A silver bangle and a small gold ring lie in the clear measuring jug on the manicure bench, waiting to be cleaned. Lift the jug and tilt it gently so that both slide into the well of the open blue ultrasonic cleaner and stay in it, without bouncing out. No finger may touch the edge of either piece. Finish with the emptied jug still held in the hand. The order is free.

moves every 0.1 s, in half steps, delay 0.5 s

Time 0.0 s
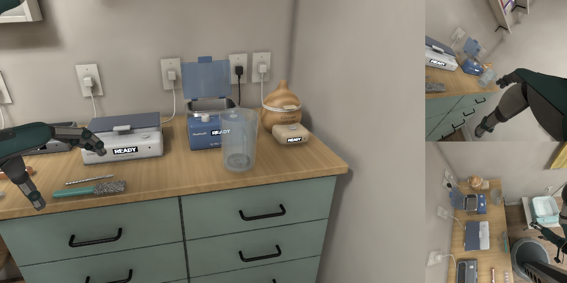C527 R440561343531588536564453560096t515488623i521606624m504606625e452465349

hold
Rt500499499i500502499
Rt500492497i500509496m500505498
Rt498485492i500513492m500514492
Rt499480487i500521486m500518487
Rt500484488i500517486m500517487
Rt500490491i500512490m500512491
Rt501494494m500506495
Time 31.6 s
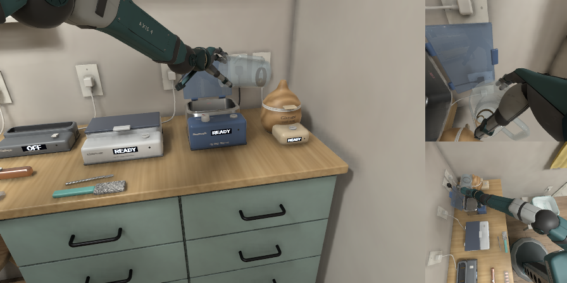C527 R510553478570560540492451587096t515486622i521601625m504599626e437496362

R506524500490496481500
R500524500490496481500
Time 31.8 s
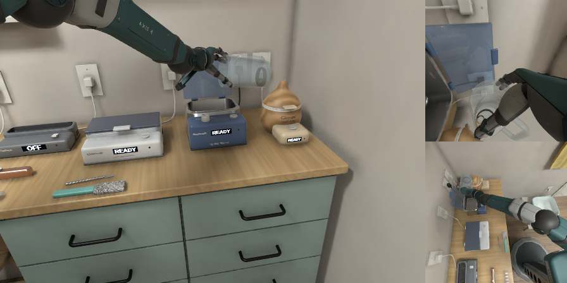C527 R510553478570559540492451587096t515486622i521601625m504599626e437496362

R496526499488496480500
R491522498487494478500
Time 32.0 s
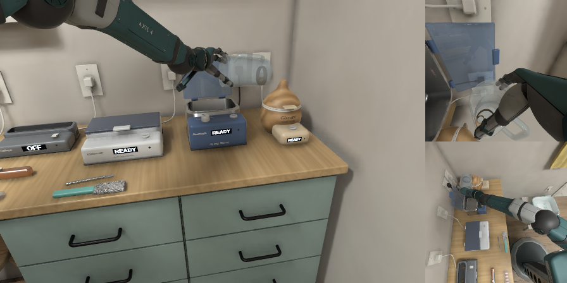C527 R511553478572557539489454588096t515486622i521601625m504599626e437496362

R491518498488494477500
R491514498488494480500
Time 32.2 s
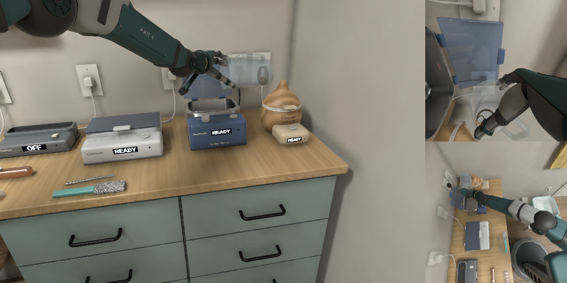C527 R511555478575553538484458589096t515486622i521601625m504599626e437499362

R493512496490496484500
R494506498493496486500t500536504i500478503
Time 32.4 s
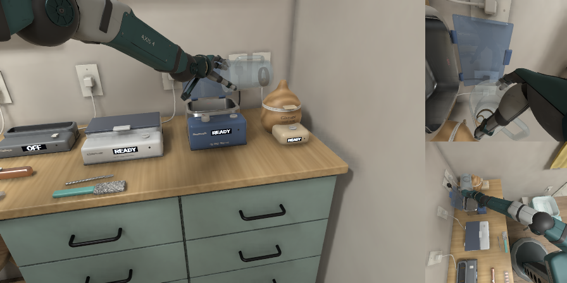C527 R512558478578549538480463591096t515486622i521601625m504599626e437503362

R496504499495498488500
R497506497493498489500
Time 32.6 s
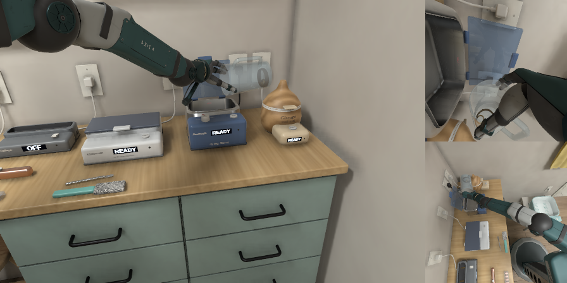C527 R511560478581545537475469592096t515486622i521601625m504599626e437504363

R497504497495498490500
R496500499495498490500
